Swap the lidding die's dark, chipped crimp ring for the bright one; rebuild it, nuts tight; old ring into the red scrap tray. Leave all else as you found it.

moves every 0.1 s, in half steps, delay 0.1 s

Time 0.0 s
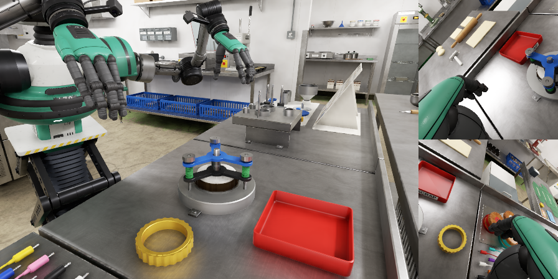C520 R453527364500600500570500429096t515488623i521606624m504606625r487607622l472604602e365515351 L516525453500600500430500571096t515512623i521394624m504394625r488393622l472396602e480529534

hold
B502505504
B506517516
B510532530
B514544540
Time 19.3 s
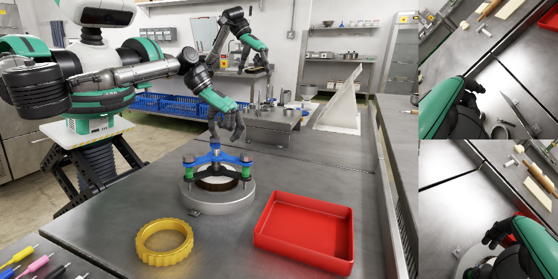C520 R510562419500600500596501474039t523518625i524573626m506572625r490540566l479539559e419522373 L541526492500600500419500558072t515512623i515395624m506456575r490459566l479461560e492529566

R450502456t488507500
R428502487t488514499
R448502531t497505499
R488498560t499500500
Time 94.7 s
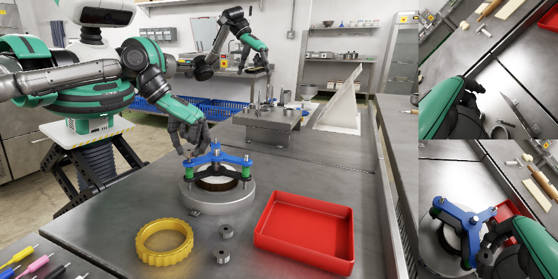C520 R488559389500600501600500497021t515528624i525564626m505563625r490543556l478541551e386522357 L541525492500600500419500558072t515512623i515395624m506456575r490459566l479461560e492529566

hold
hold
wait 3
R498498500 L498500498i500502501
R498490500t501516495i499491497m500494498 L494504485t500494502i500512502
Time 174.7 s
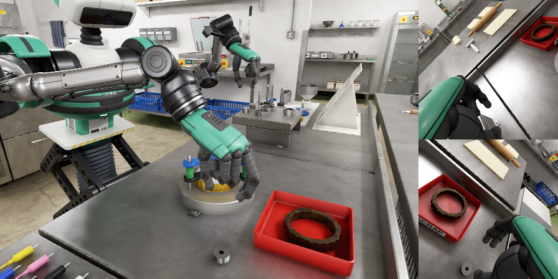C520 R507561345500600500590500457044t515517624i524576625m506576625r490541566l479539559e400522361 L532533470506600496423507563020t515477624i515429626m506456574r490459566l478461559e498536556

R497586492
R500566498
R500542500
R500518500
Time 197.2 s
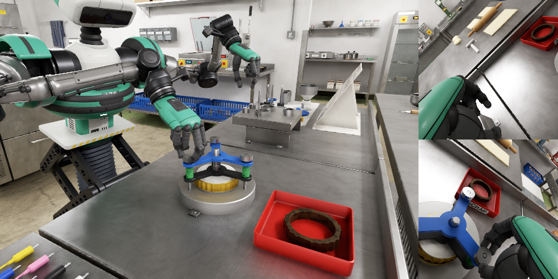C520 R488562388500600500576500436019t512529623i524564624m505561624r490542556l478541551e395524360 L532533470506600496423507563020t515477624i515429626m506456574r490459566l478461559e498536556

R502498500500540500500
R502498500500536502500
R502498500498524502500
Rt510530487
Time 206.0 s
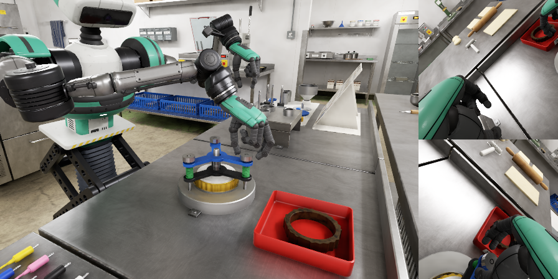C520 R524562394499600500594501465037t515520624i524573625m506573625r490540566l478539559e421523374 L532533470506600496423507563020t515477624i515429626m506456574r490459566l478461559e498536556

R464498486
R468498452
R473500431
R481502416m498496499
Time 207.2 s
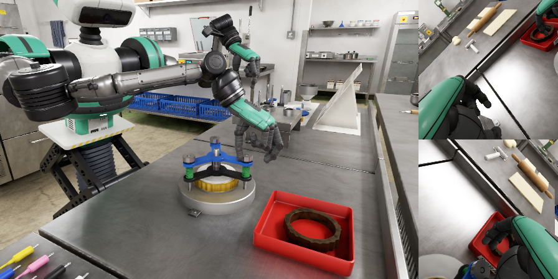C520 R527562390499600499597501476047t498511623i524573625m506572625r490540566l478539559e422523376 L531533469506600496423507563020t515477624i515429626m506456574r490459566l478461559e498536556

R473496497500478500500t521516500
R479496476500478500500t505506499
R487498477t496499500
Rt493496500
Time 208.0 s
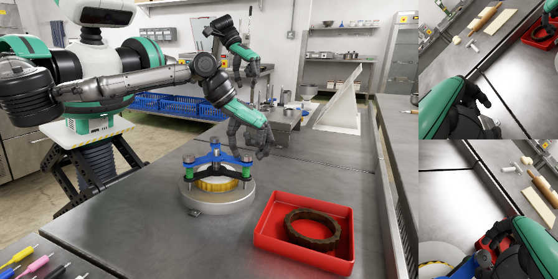C520 R523562390500600500600500495037t515521624i524572625m506573625r490540566l478539559e416524371 L532533470506600496423507563020t515477624i515429626m506456574r490459566l478461559e498536556

R498504500500498500500t500504500i500495500
Rt500504500i500495500m500495500
Rt500499500i500495500m500495500
Rt500498500i500495500m500495500
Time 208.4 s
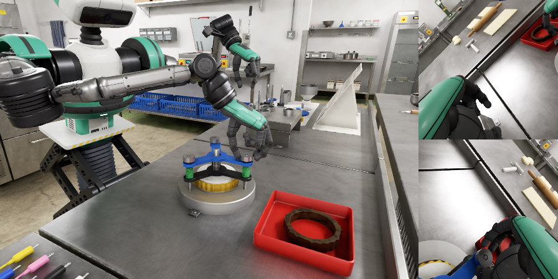C520 R522562390500600500600500496028t515524624i524567625m506568625r490540566l478539559e416524371 L532533470506600496423507563020t515477624i515429626m506456574r490459566l478461559e498536556

Ri500495500m500495500
Ri500495500m500495500
Rt500501500i500499500m500499500
Rt501513498i499494498m500495498r500500499l501500499
Rt502526493i498489496m499489495r500500497l501500497
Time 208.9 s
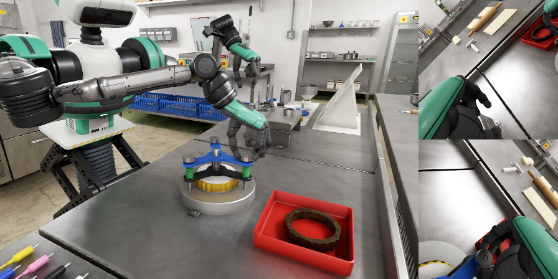C520 R523562390500600500600500496025t515522624i524561626m506562626r490540566l478539559e416524371 L532533470505600496423507563020t515477624i515429626m506456574r490459566l478461559e498536556

Rt503533488i497484493m499485492
R500498500500504500500m499485492r500500497l501500497
R500498500500516500500t502529490i497484494m500484493r500500497
R500498498500530500500t502523493i498488496m500488495r500500497l500500498
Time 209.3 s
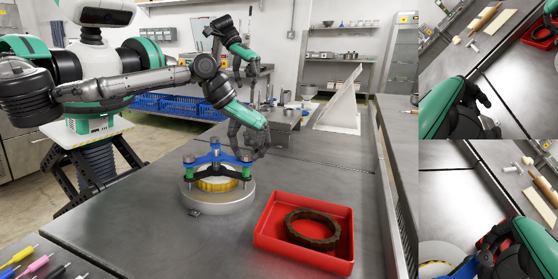C520 R523563390500600500600500495020t515526624i524560625m506562625r490540563l479539556e416524371 L532533470505600496423507563020t515477624i515429626m506456574r490459566l478461559e498536556

R500498498500538500500r500500497l500500498
R500500498500540500500m498487494r500500497l500500498
R498500498500540500500t506527491i497488495m498485493l500501498
R498500498500538502500t508530489i497487495m499482492r500501498l500501498
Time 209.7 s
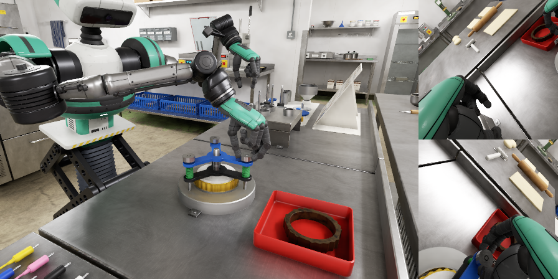C520 R523562390500600500596500471020t511526624i524558625m507563625r490540559l479539554e418523372 L532533470505600496423507563020t515477624i515429626m506456574r490459566l478461559e498536556

R498500498498530502500t510532488i497485494m499481491
R498498498498520500500r500501499l500501499
R498498498500516500500r499501499
R498500498500514500500t511533487l500501499
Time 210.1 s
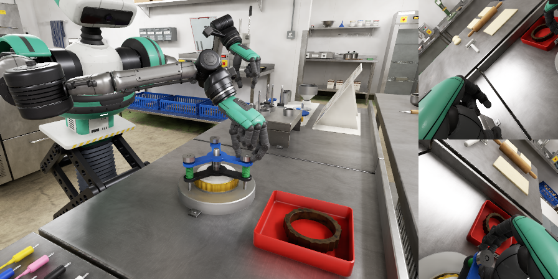C520 R523562390500600500587500451019t510526624i525558625m505563625r490541557l478541552e420522374 L532533470505600496423507563020t515477624i515429626m506456574r490459566l478461559e498536556

R498500500500514500500
R498498500500514502500t511532488i495485494r500501499
R500500500500514502500
R500500500500514500500
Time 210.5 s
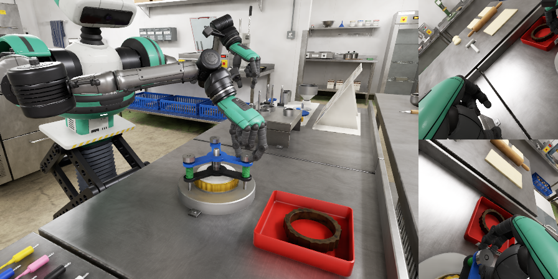C520 R523562390500600500582500443018t511527624i525558625m504562625r490542557l478542551e421521375 L532533470505600496423507563020t515477624i515429626m506456574r490459566l478461559e498536556

R498500500500514500500t513532488i496483493r500501499
R498500500500514500500
R498500500500514502500
R498500500500514502500
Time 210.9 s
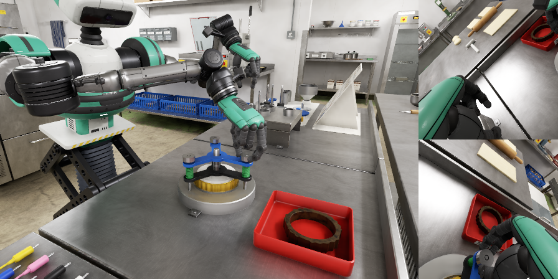C520 R523562390500600500576500435018t511527624i524559625m504562625r490543556l478542551e423521376 L532533470505600496423507563020t515477624i515429626m506456574r490459566l478461559e498536556

R498500500500514500500
R498500500500514500500
R498500500500514500500
R498500500500514500500
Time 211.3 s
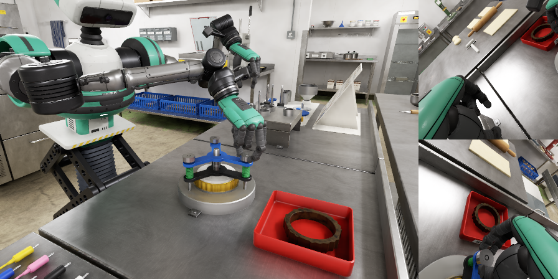C520 R523562390500600500570500429018t512527624i524559625m504562625r490543556l478542551e424520378 L532533470505600496423507563020t515477624i515429626m506456574r490459566l478461559e498536556

R498500500500514502500
R498500500500514502500t513532487i496482492
R498500502500514500500e509506511
R498500502500516500500
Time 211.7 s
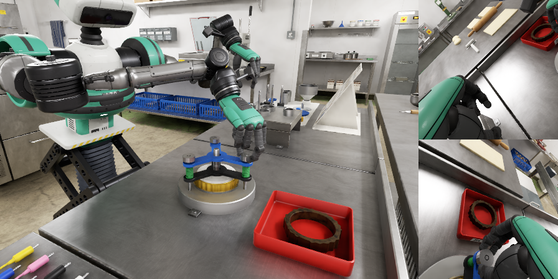C520 R523562390500600500563500422018t512527624i524559625m504562625r490543556l478542551e426520379 L532533470505600496423507563020t515477624i515429626m506456574r490459566l478461559e498536556

R498498500500500500500
hold
hold
hold
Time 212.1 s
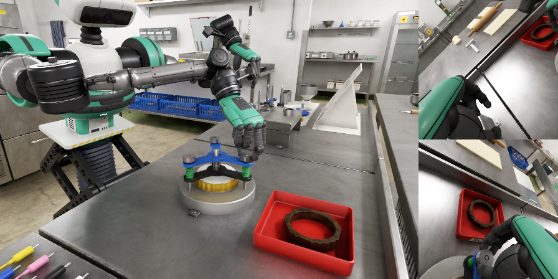C520 R523562390500600500562500421019t514527624i523559625m503562625r490543556l478542551e426521380 L532533470505600496423507563020t515477624i515429626m506456574r490459566l478461559e498536556

hold
Rt510531488i497482492
Rt505515496i499491497m501492497
R498496500t500499500i499500500m500499500
Ri499501500m500501500
R500496500t500499500i499502500m500501500
Rt501499500i500502500m500502500
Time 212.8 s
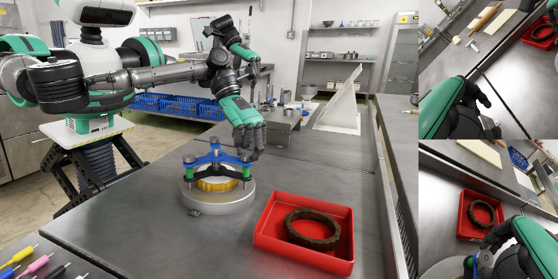C520 R523562390500600500562500421023t513525624i524562626m503564626r490543556l478542551e426521380 L532533470505600496423507563020t515477624i515429626m506456574r490459566l478461559e498536556

R498494500t501497500i500502500m500503500
R498482500t501492500i500512499m501509499r500499502l500499501
R496470502500498500500t501495500i500513499m502508499r500498506l501498505
R491466509500492500500t501499500i500509499r500499504l500499504
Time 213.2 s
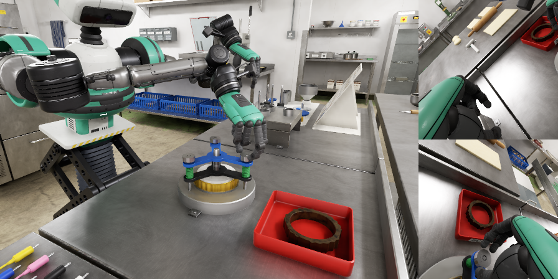C520 R523560390500600500561500421035t514520624i524569625m504570625r490542557l478541551e426520380 L532533470505600496423507563020t515477624i515429626m506456574r490459566l478461559e498536556

R484470518500484500500i500501500m502501500r500499507l501499506
R479480527500476500500
R476492533500470500500r500499504l501499504
R477498537500466500500r500500502
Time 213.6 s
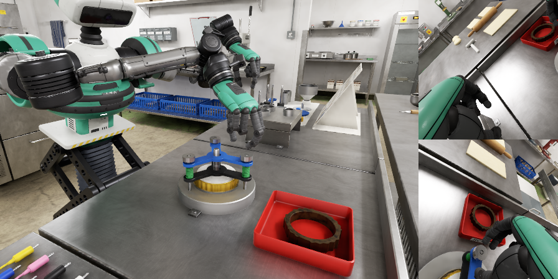C520 R519555394500600500571500430038t515520624i524574625m506573625r490540564l479539558e424518377 L532533470505600496423507563020t515477624i515429626m506456574r490459566l478461559e498536556

R477500539500464500500l500500501
R477500537500466500500
R477500537500466500500
R477498539502466500500
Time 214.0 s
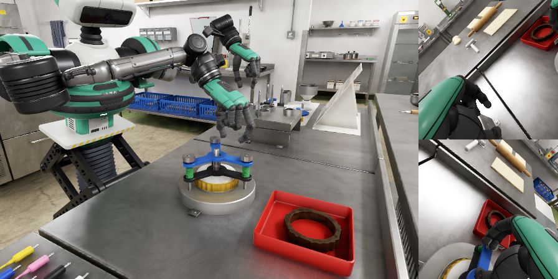C520 R514555402500600499587499450038t515520624i524573625m506573625r490540566l479539559e419519373 L532533470505600496423507563020t515477624i515429626m506456574r490459566l478461559e498536556

R477498537500466500500
R477500537500466500500
R477500537500466500500
R477500539502466502500
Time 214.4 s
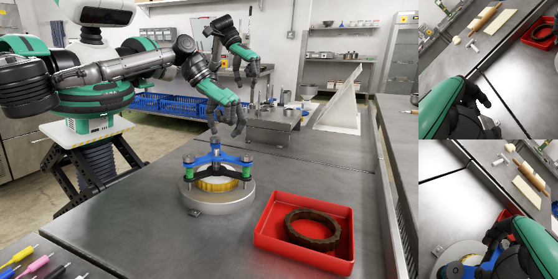C520 R509555410501600500596499474038t515520624i524573625m506573625r490540566l479539559e415520370 L532533470505600496423507563020t515477624i515429626m506456574r490459566l478461559e498536556

R477502537500466502500
R482512531500472500500
R487524522500480500500
R493532511
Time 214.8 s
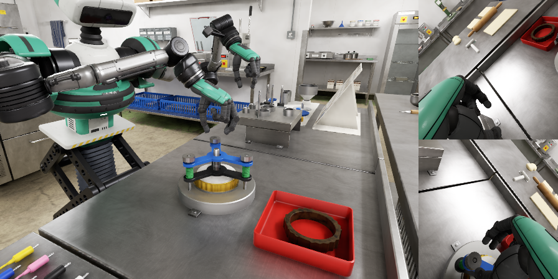C520 R505556418500600500600500496038t515520624i524573625m506573625r490540566l479539559e413521368 L532533470506600496423507563020t515477624i515429626m506456574r490459566l478461559e498536556

R497532508
R499520526
R498508545
R481502539
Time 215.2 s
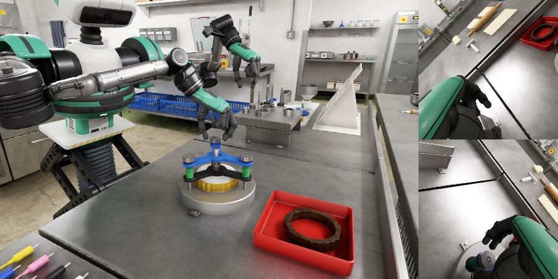C520 R504562422500600500600500498038t515520624i524573625m506573625r490540566l479539559e413524368 L532533470506600496423507563020t515477624i515429626m506456574r490459566l478461559e498536556

R466500516
R471498476
R485498445
R497500426500500500500
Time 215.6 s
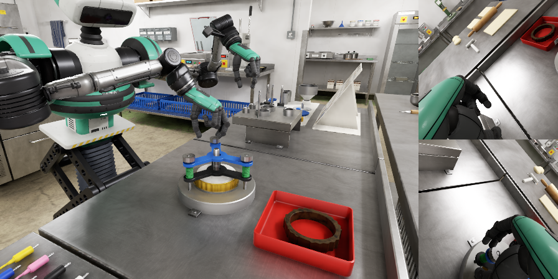C520 R499562424500600500600500499040t515520624i524573625m508578626r490540566l479539559e411524367 L532533470505600496423507563020t515477624i515429626m506456574r490459566l478461559e498536556

R506502421m497490498
R540502447m498487498
R569500489i497491499m499496499
R558500529i499497500m500501500
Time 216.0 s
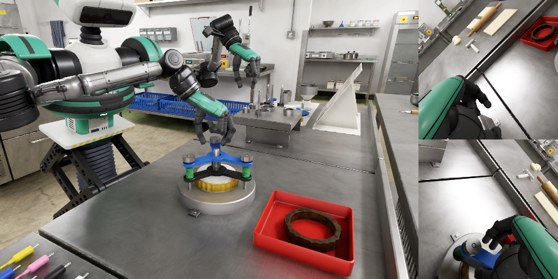C520 R505562412500600500600500499037t515520624i524574625m506571625r490540566l479539559e407525365 L531533470506600496423507563020t515477624i515429626m506456574r490459566l478461559e498536556

R524500549
R505498556i501501500
R494498563t509504501
R461498557t518506502
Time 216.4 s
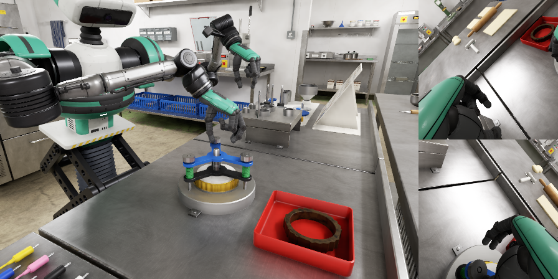C520 R510562419500600499600500498044t499513622i524573625m506573625r490540566l479539559e415524370 L531533469506600496423507563020t515477624i515429626m506456574r490459566l478461559e498536556

R430498539t523513501
R442500485500496500500t509507499
R473500443500488502500t499501500
R498500424500482502500t496498500
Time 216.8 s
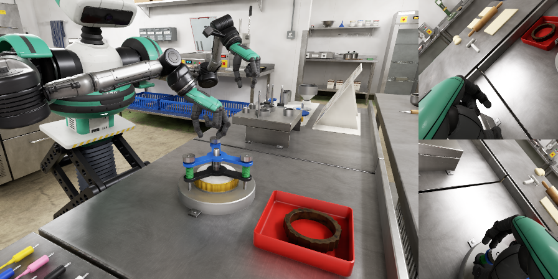C520 R499562424501600500600499503037t520523624i524573625m508576626r490540566l479539559e411524367 L532533471505600496423507563020t515477624i515429626m506456574r490459566l478461559e498536556

R513502414500482502500t496498500m498493499
R529502442500482500500t498499500m497487498
R543502472498482500500i495492500
R525498525500478500500i498496500m500499500
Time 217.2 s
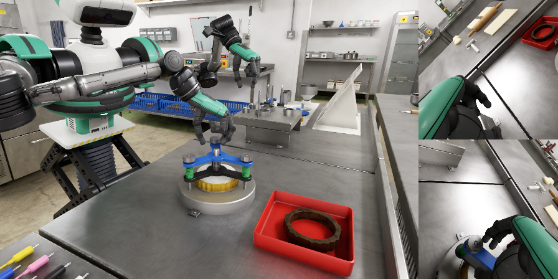C520 R503562412500600500599500517038t515520624i525575625m506572625r490540566l479539559e406525364 L532533470506600496423507563020t515477624i515429626m506456574r490460566l478461559e498536556

R500494550500478500500i499499500m500502500
R489496540500486498500
hold
R498500498500500500500
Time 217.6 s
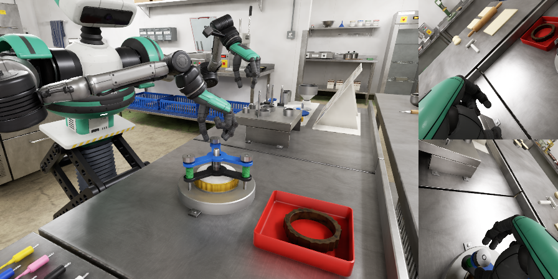C520 R504562419500600500595500530037t515520624i523572625m506573625r490540566l479539559e410525366 L532533470506600496423507563020t515477624i515429626m506456574r490459566l478461559e498536556

hold
Rt500502500i500498500m500498500
R500502502t500505500i500495500m500496500
R500504502
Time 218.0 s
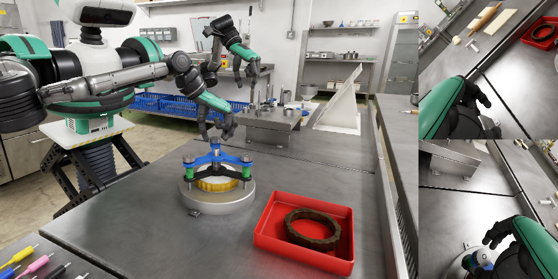C520 R504562418500600500596500530035t515521624i523571625m506572625r490540566l479539559e410525367 L532533470505600496423507563020t515477624i515429626m506456574r490459566l478461559e498536556

Rt500504500i500495500m500496500
Rt500504500i500495500m500496500
Rt500499500i500495500m500496500
Ri500495500m500496500
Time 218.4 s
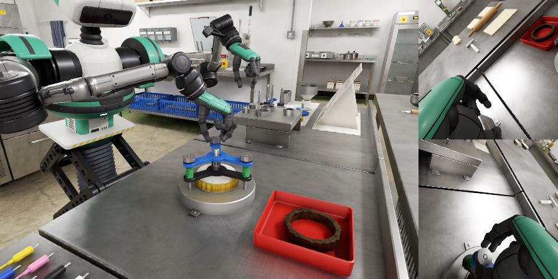C520 R504562419500600500596500530026t515525624i523565625m506567625r490540566l479539559e410526367 L532533470506600496423507563020t515477624i515429626m506456574r490459566l478461559e498536556

Ri500501500m500496500
Ri500501500m500496500
Rt500507499i500495499m500498499
Rt501519495i499488497m500493497r500500498l500500498
Rt501520495m500492496r500500497l501500497
R500500500500502500500t502521494i498489496m500490496r500500497
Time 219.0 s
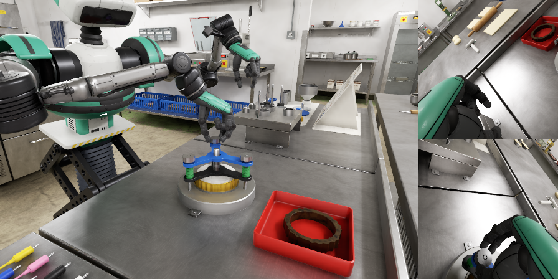C520 R505562419500600500596500530023t515525624i524563626m506564625r490540566l479539559e410526367 L532533470505600496423507563020t515477624i515429626m506456574r490459566l478461559e498536556

R500500500500516500500t502522493i498488496r500500497l501501497
R500500500500530500500r500500497
R500498500500538500500r500500497l500500498
R500498498500540500500t505524492i497488496m499489495r500500497l500500498
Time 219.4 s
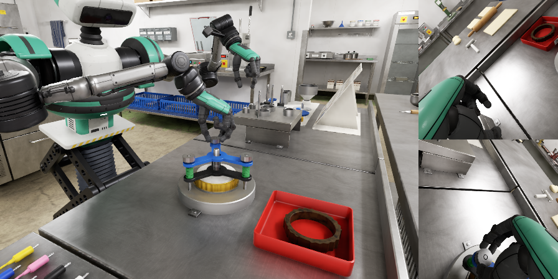C520 R504562419500600500598500519021t514527624i525562625m506563625r490540561l479540555e410525367 L532533470506600496423507563020t515477624i515429626m506456574r490459566l478461559e498536556

R500500498500540500500t507527491i497487495m499487494l500500498
R500500498500540500500t509530489i496485494m499486493r500501497l500501498
R500498498498540500500t510531488i496484494l500501498
R500498500498538500500t512531488
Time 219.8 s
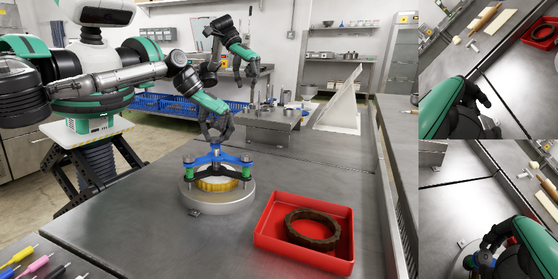C520 R504562419500600501600500490019t510528623i525561625m506562624r490541558l479540553e412524368 L532533470506600496423507563020t515477624i515429626m506456574r490459566l478461559e498536556

R500500500500530500500i497484494r499501499l500501499
R500498500500520500500t515531488
R500498500500514502500
R500500500500494500500t517531488m500486494r500502499
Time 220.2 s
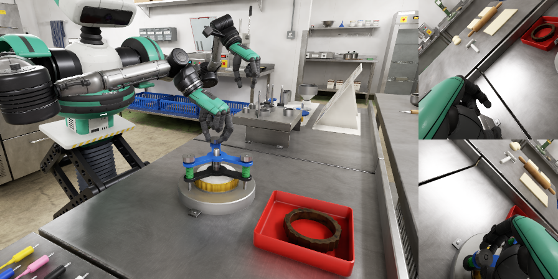C520 R504562419501600500595499470018t508528623i524561625m505563624r490542556l478542551e415523370 L532533470506600496423507563020t515477624i515429626m506456574r490460566l478461559e498536556

hold
Rt518532487i496484494
hold
hold
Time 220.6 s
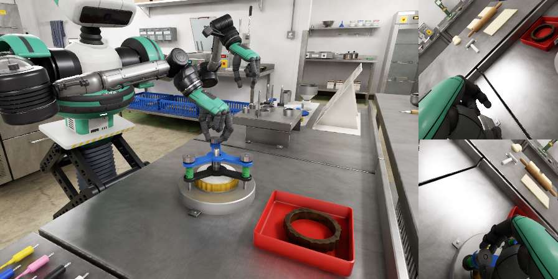C520 R504562418501600500596499473019t509528623i524561625m506562624r490543556l478542551e415523370 L531533470506600496423507563020t515477624i515429626m506456574r490459566l478461559e498536556

R500498500t509517495i499491497m500493497
Rt499500500i501500500m500499500
R500496502t500499500i500501500m500501500
Rt500499500i500502500m500502500
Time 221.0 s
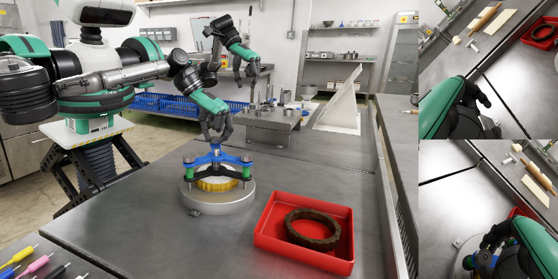C520 R505562418501600500596499473021t508526624i525562626m506563625r490543556l478542551e415523370 L532533470505600496423507563020t515477624i515429626m506456574r490459566l478461559e498536556

Rt501499500i500502500m500502500
R498494500t501498500i500502500m500502500
R498482500t504493500i500509500m500508500r500498504l500499503
R498468496t505491500i500512500m500511500r500499503
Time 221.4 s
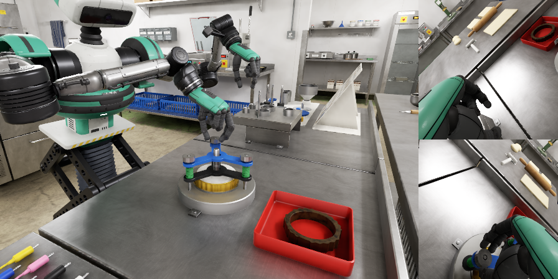C520 R504561419501600500596499472026t509524624i524565626m506566625r490543556l478542551e415523370 L532533470506600496423507563020t515477624i515429626m506456574r490459566l478461559e498536556

R487462477t504494501r500498507l501498506
R474464455t503498501i499505500r500499504
R464472436i499501500r500500504l500500503
R458480427r500500502l500500502
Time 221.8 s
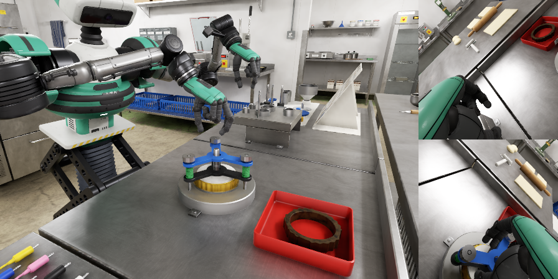C520 R501554412501600500596499472044t514517625i524576626m506576625r490541563l479539557e411520367 L532533470505600496423507563020t515477624i515429626m506456574r490460566l478461559e498536556

R456482421r500500502
R456484421
R456482421500502500500r500499501l501500501
R454480421500504500500r500499501
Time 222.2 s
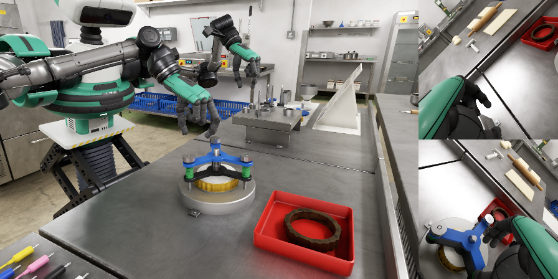C520 R492550396501600500596499472044t515517625i524576626m506576625r490541565l478539559e397519360 L532533470505600496423507563020t515477624i515429626m506456574r490460566l478461559e498536556

R453476417500508500500r500499501
R453472413500510502500
R453470413500512502500
R453470413498512500500
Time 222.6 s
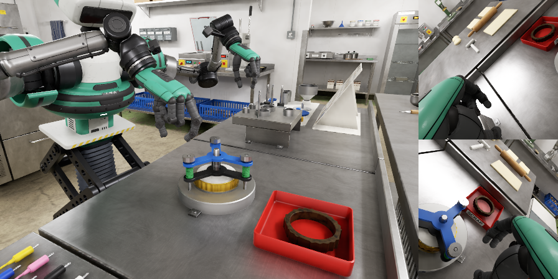C520 R482545378501600501594500466044t515517625i524576626m506576625r490540566l479539559e382519357 L532533470505600496423507563020t515477624i515429626m506456574r490459566l478461559e498536556

R452470411498512500500
R452468411500512502500
R453470415500512502500
R455472419500512500500
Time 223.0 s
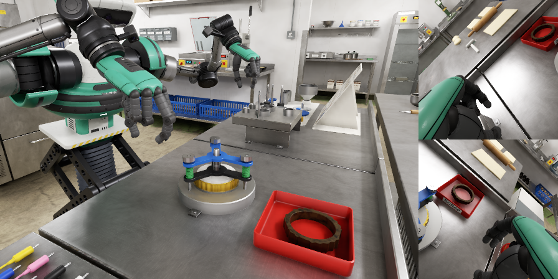C520 R472539359500600500591500458044t515517625i524576626m506576625r490540566l479539559e370517356 L532533470505600496423507563020t515477624i515429626m506456574r490459566l478461559e498536556

R464478438500510500500
R477484459
R489492479
hold
